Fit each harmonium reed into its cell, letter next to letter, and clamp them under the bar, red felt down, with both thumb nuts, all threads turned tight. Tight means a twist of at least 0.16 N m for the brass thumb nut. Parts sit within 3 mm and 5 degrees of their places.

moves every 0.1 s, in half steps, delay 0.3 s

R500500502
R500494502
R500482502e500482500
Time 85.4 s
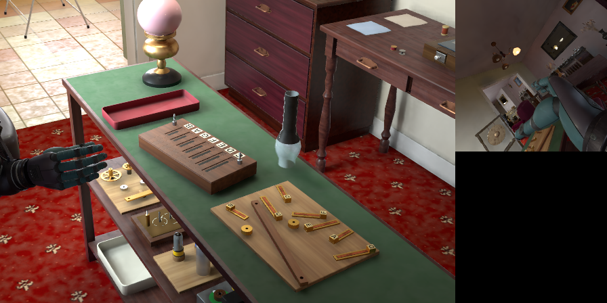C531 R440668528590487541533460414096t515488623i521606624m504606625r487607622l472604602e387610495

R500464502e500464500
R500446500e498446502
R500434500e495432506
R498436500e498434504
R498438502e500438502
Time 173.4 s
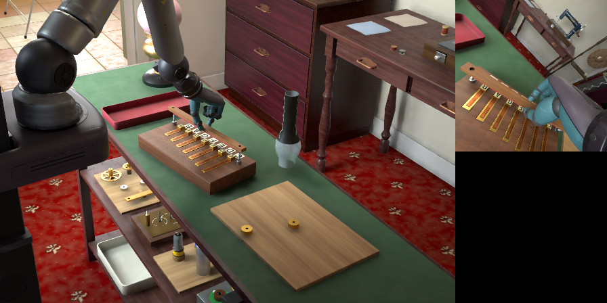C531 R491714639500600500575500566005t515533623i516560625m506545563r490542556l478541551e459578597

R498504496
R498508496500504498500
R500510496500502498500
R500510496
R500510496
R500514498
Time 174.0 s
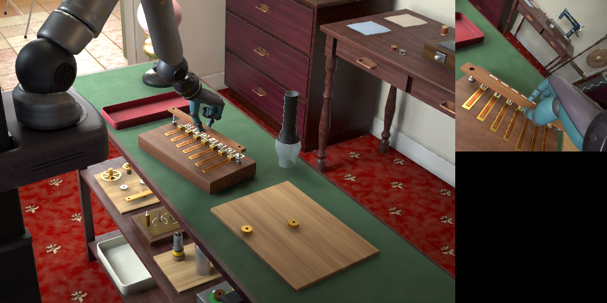C531 R491715639501600500576499565005t515533623i516560625m506545563r490542556l478541551e459579598

R500518498
R498520498
R498522498
R500518498
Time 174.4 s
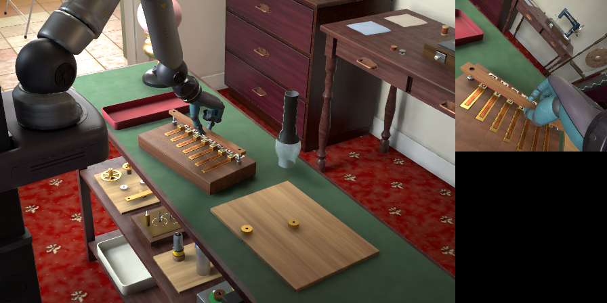C531 R492717639501600500576499565005t515533623i516560625m506545563r490542556l478541551e460580599

R500516498
hold
hold
hold
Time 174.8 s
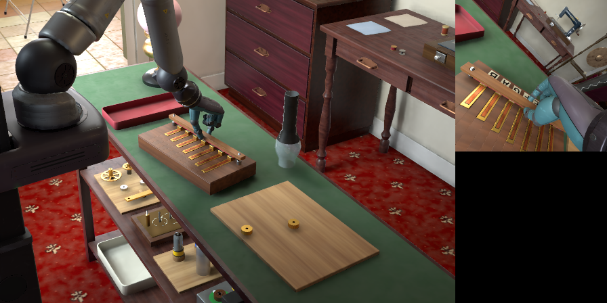C531 R492720639501600500576499565005t515533623i516560625m506545563r490542556l478541551e461584600

hold
R500500496t501508498i501492498
Rt500501500i500499500
Rt500498500i500502500
R498494498t500496500i500504500
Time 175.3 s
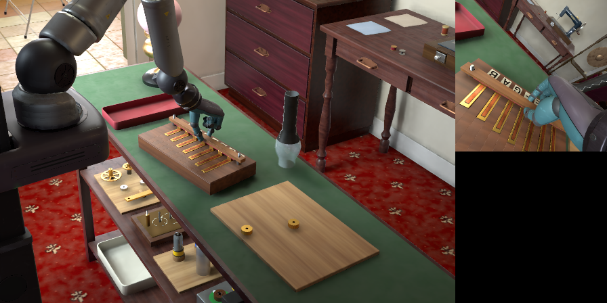C531 R492722639501600500576499565005t515533623i516560625m506545563r490542556l478541551e462585601

R498478498
R503458494500502500500
R517446470500506500500t500498500i500502500m500500502r500498503l501498502
R536446441500512500500m500499507r500499506l500498505
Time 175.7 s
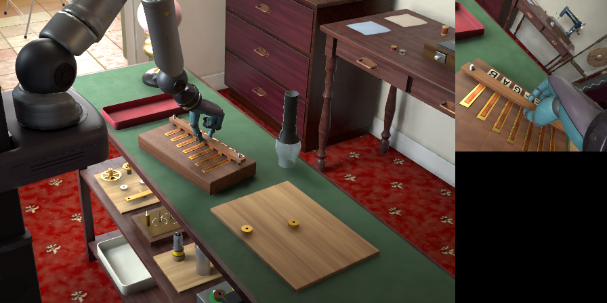C531 R492722639501600500576499565009t515530624i516564625m506545563r490542556l478541551e462585601

R555458413500518500500i500502500m500499505l500499504
R567470398500522502500t500499501m500498506r500500503l500500503
R570482389500524502500t500499501m500498504r500500502l501500502
R572488385500524500500m500499504r500500502
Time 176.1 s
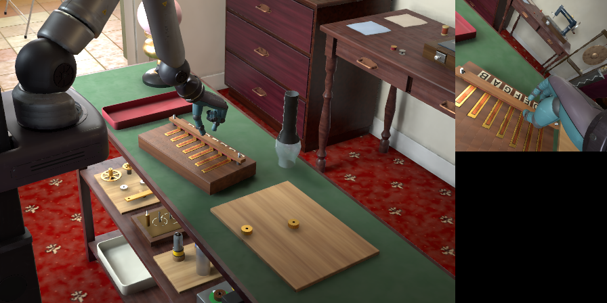C531 R495713634501600500578499562012t515528624i516566625m506544567r490540560l478539554e460578596

R572494385500526500500l501500502
R574498385500526500500r500500502
R572502385500526500500m500501501r500500502l500500502
R572504385500524500500m500501501r500500502
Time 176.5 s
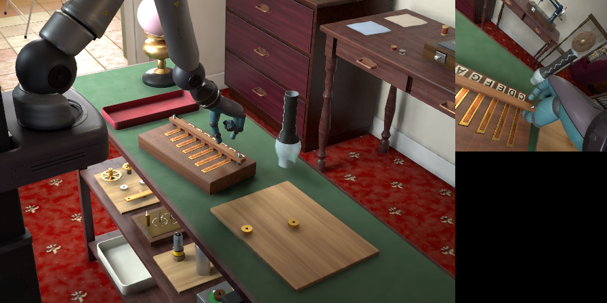C531 R509710613501600500587499549013t515527625i516567625m506542572r490541563l479539557e469574582

R572506385500524500500m500501501
R572510385500524500500m500501502
R572514387500524500500
R572518387500524500500
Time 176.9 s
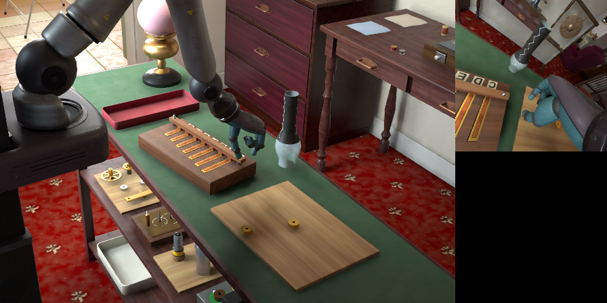C531 R520711596501600500593500537014t515527625i516567625m506543573r490541565l478539559e475574574

R572524389500526500500
R570530391500524500500
R565540398500522500500
R555546411500520500500
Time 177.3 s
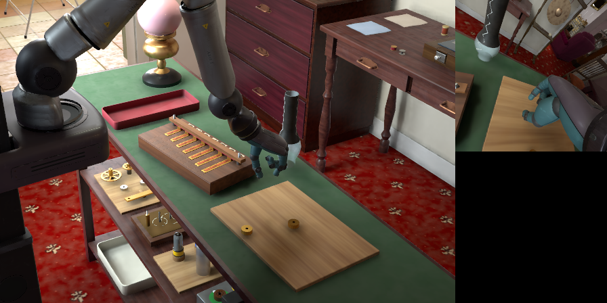C531 R533713577500600500597500523014t515527625i516567625m506543574r490541566l478539559e482577562

R539550436500514500500
R524546458500510500500
R510530479
hold
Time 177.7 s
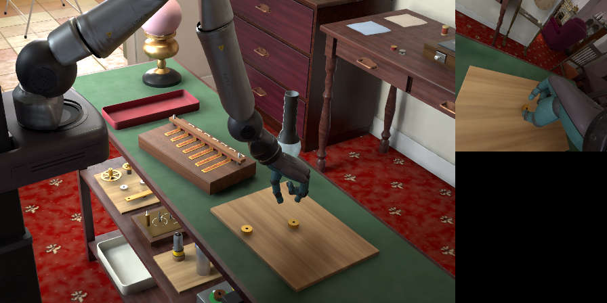C531 R544720561500600500599500511014t515527625i516567625m506544575r490541566l478539559e490584552

R498504498
hold
hold
hold
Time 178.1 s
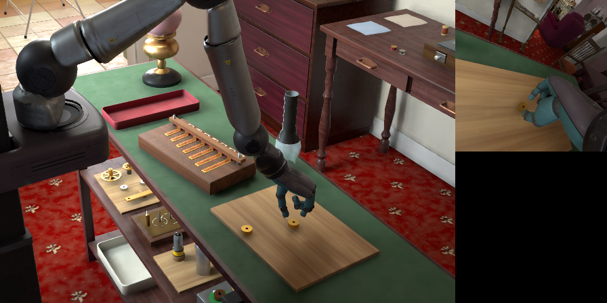C531 R546726557499600500600501508014t515527625i516567625m506544575r490541566l478539559e494590549

hold
hold
R498498502
hold
R498498502
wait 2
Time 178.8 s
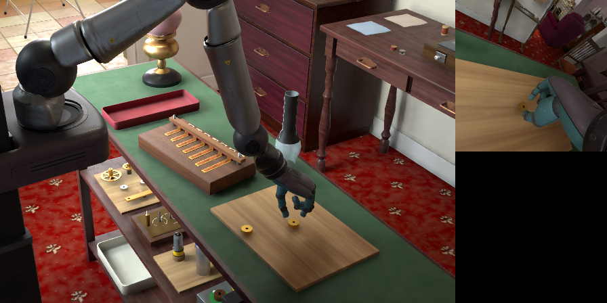C531 R546726557499600500600500507014t515527625i516567625m506544575r490541566l478539559e494590549

R498512498498500498500t500495500i499505500
R498524498
R498530498
R498528498i500501500
R498522498
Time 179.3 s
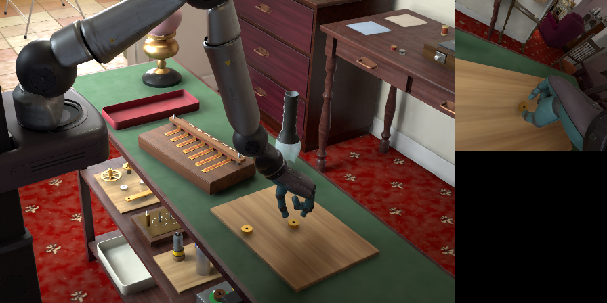C531 R546727557500600500600500507019t515523625i515571625m506544575r490541566l478539559e494591550

R496516498
R498508500
hold
hold
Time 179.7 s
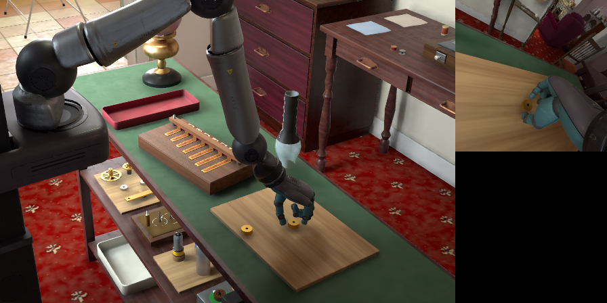C531 R546732557500600500600500507021t515522625i515572625m506544575r490541566l478539559e496595550

hold
R498500500t500506500i500495500
hold
Rt500506500i500495500
Rt500506500i500495500
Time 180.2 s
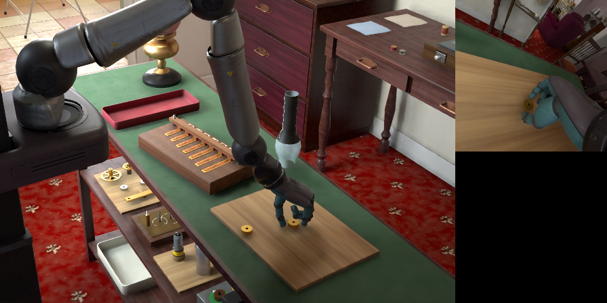C531 R546732557500600500600500507021t515522625i515572625m506544575r490541566l478539559e496596550

Rt500505500i500495500
R500496500t500501500i500499500
R498478500t501505498i501495498m500500499
R498456502t501509497i501491497m500500497r500500497l501500498
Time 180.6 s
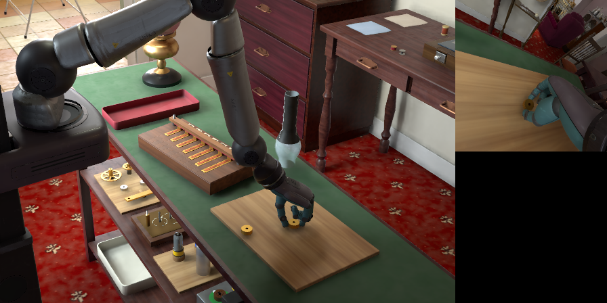C531 R546732557500600500600500507012t515529625i515566626m506544575r490541566l478539559e497596550

R488432519500494500500t502512496i502488496
R476420540500488500500i501490497m500500497l501501497
R459424570500482500500i501490497m500500497r500500497l501501497
R446436591500478500500t501511497m500500497
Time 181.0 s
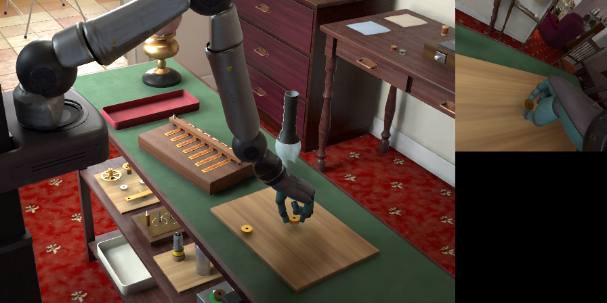C531 R546728557501600500600500508010t515529624i515565625m507544573r490541564l479539558e495593550

R439452606500474500500m500500497r500500497l500500498
R436462612500470500500m500500497r500501497l500500498
R434472614502470500500
R434478614502470502500m500500497r500501497l500501498
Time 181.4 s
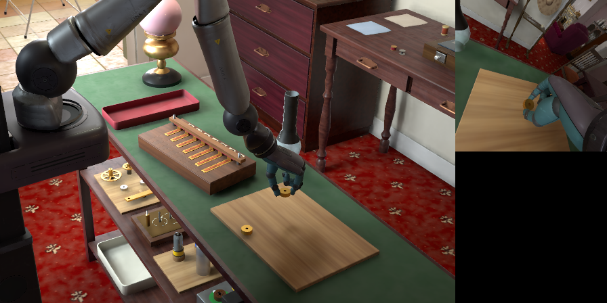C531 R538715571501600499598500520010t515530624i515565625m507544569r490541561l479540555e486580557

R434486616500470502500
R434490616500470502500m500500497r500501498l500501498
R436498610500472500500e474500554
R441504601502474500500e481506546
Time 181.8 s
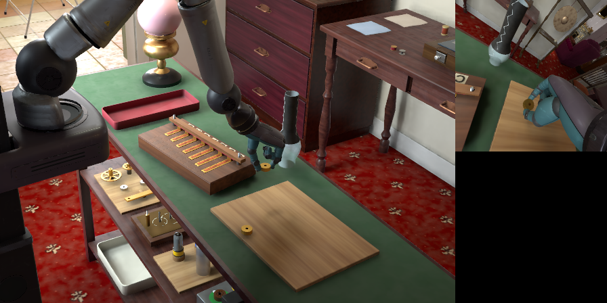C531 R528712589500600500594500535010t514530624i515565625m507544566r490542558l478540553e481576564

R454512580502478500500m500501498r500501499l500501499e490512539
R466516559502484500500e497516534
R481512532e500512520
R491506513e501508510
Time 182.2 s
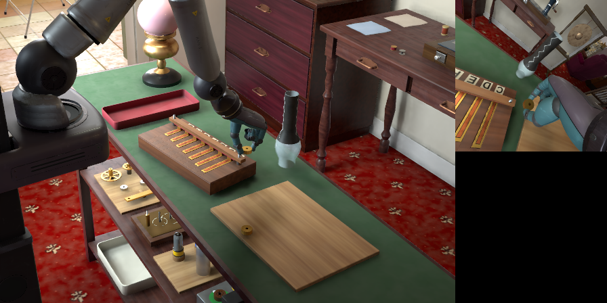C531 R518712607500600500587500550010t514530624i515565625m507544564r490542556l478541551e476575574

Re502502502
hold
hold
hold
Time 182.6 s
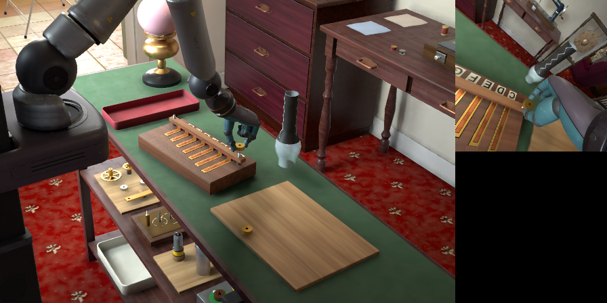C531 R515714613500600500584500554010t514530624i515565625m507545562r490543556l478542551e475577578

hold
R500498496
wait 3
R498500498
R498504498498500500500
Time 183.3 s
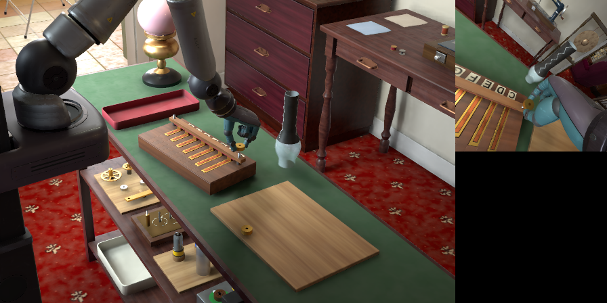C531 R515714613500600500584500554010t514530624i515565625m507545562r490543556l478542551e476577578

R496506496
R498508498
R498508498
R498508498
R498510498
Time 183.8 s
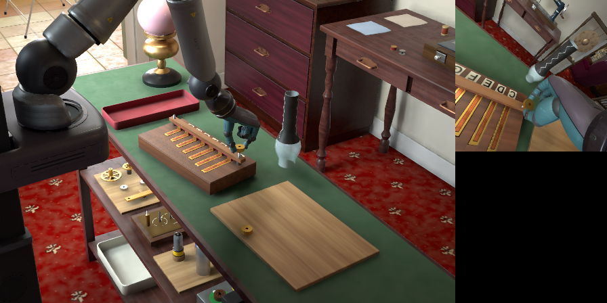C531 R514715613500600499584500554010t514530624i515565625m507545562r490543556l478542551e476578579

R498510498
R500510498
R500510498
R498510498
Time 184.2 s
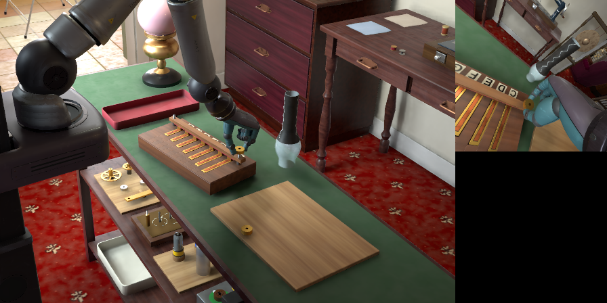C531 R514716613500600499584500554010t514530624i515565625m507545562r490543556l478542551e477580580

hold
R498504498
R498498498
hold
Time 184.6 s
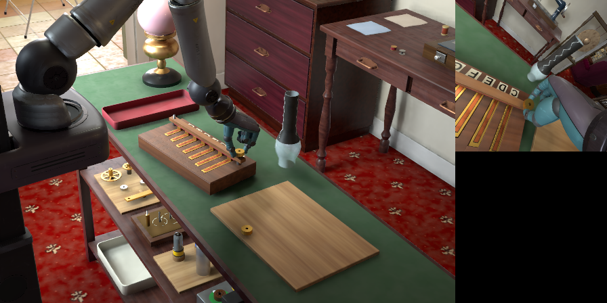C531 R515718613500600499584500554010t514530624i515565625m507545562r490543556l478542551e477581580

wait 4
Rt501507499i501493499
R498498498t500502500i500498500
R498496498t500498500i500501500
R496496500500498500500t500498500i500502500
R487498513500486498500
R477500526502472498500
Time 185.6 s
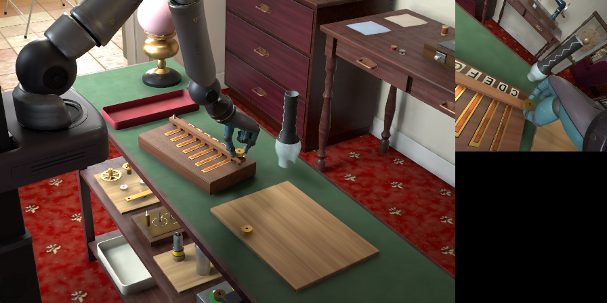C531 R514718613500600499584500554011t514529624i515566625m507545562r490543556l478542551e477581580

R477502524502462500500
R485502511500458500500t500497500m500499504r500498504l500498503
R492500497500456500500m500498507r500499504l500499503
R495500493500458500500t501497500i500501500m500498508r500498507l501498506
